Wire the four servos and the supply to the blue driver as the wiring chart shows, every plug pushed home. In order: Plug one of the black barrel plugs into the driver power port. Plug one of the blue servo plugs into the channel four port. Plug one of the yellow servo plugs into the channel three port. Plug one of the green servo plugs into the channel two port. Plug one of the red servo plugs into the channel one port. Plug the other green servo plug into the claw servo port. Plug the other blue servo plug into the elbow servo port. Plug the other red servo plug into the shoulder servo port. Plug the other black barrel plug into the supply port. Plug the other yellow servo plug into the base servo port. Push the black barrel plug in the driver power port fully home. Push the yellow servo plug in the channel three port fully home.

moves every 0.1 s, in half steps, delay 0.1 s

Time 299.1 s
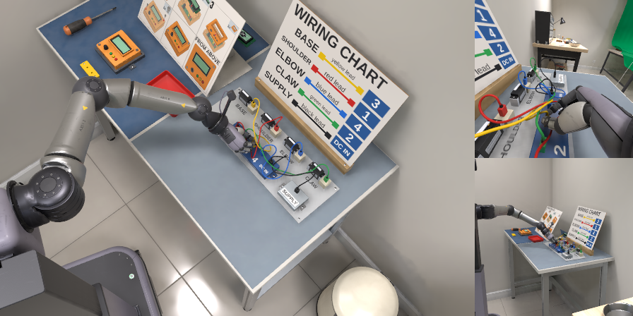C565 R523805408562574526539500408000t513530604i514546606m505537562r492534555e418743409

Rt500501500i501497500
Rt501509497i502489496m500500499r500500499
Rt502517493i504480492m500500497r500500497
Rt502522490i504475488
Ri505476488m500500497
Ri505476488m500500497r500500498
Rr500500498
Rt503522490m500500497r500500498
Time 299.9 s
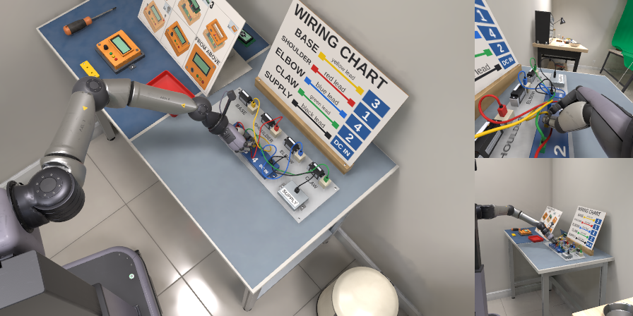C565 R523805408562574526539500408000t513532604i514544606m505537559r492534552e418743409

Rr500500498
hold
Rm500500498r500501498
R498502499
R498504499
R498508499m500501498r500501499
R498510501
R498512501
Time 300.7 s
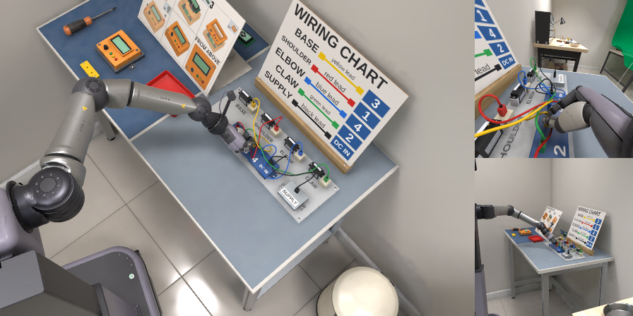C565 R523805408562574526539500408000t513532604i514543606m505537553r492535548e418744409

R498512501
R498514501
hold
R498514499
hold
hold
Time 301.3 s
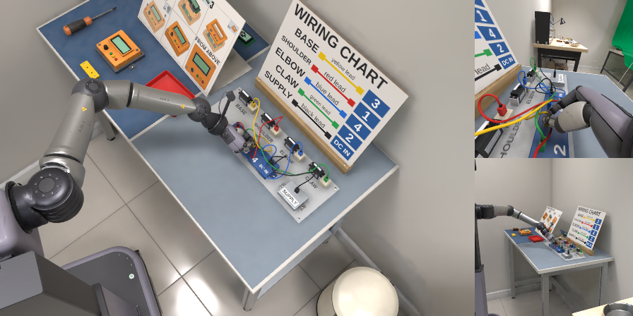C565 R523806408562573527539500408000t514532604i514544606m505538552r492536548e418745409

R499514502
hold
hold
hold
R500514500
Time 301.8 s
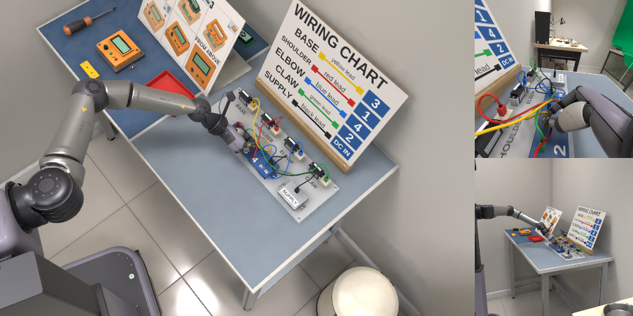C565 R523806408562573527539500408000t514532604i514544606m505538552r492536548e418745409

R502514499
hold
hold
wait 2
R502508501
R500502500r500501499
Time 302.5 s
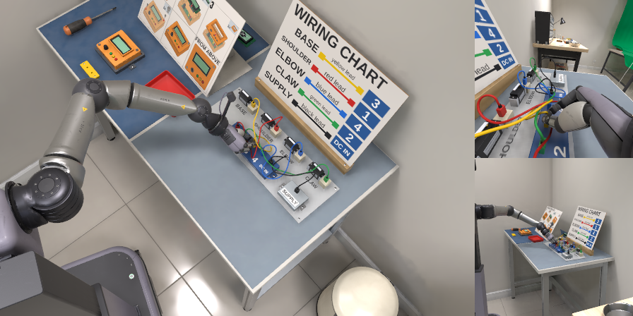C565 R523806408562574527539500408000t514532604i514544606m505538552r492536548e418745409

Rt501515493i503483492m500500502r500500501
R500502500t500502498i500499498m500500505r500499504
Rt499493500i499510500m500499509r500498506
Rt499491501i499511500r500499505
Rt499491501i499511500m500499504r500499504
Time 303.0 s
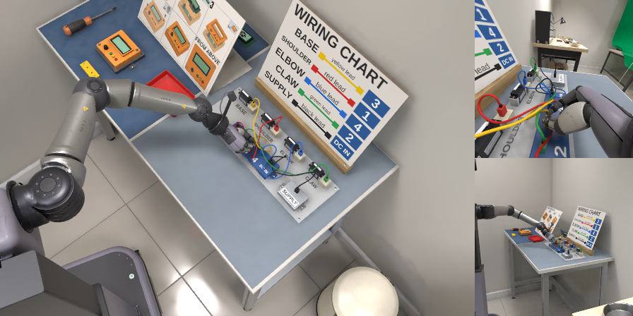C565 R523806408562574526539500408000t513530604i514548605m505537559r492534552e418744409

Rt499493501i499507500m500500502
Rt500498500i499502500r500500502
R497496497t500501500i499499500r500500501
R491486495i500498500
R483476493
